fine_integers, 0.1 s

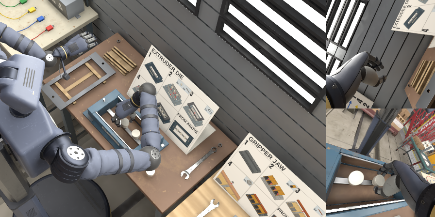R 426 -36 920, 0 1 -100, -93 37 0, 39, tips 15 20 124, 24 73 126, 6 74 125, -10 40 66, -21 39 59. L 518 317 1052, 79 21 -58, -60 43 -67, 20, tips 15 -29 124, 21 -64 125, 4 -64 125, -12 -65 121, -28 -66 109. Base. Camera -118 -780 2677, 36 34 -87, 76 -65 6
42638,-3602,91972,-17618,25924,92,3863,1537,1980,12432,2416,7300,12557,607,7385,12535,-1003,4030,6595,-2140,3897,5912,51828,31729,105238,-12670,18122,-3901,2016,1499,-2909,12431,2084,-6426,12532,381,-6424,12505,-1233,-6494,12133,-2806,-6642,10937,0,0,0

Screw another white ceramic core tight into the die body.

42523,-3631,91981,-18610,25395,-3,3027,1530,2362,12430,2415,6779,12557,607,6879,12535,-1005,4031,6609,-2115,3902,5925,51786,31672,105278,-12661,18122,-3909,1977,1510,-2906,12429,2083,-6430,12530,382,-6428,12502,-1235,-6454,12144,-2800,-6647,10935,9,-11,3
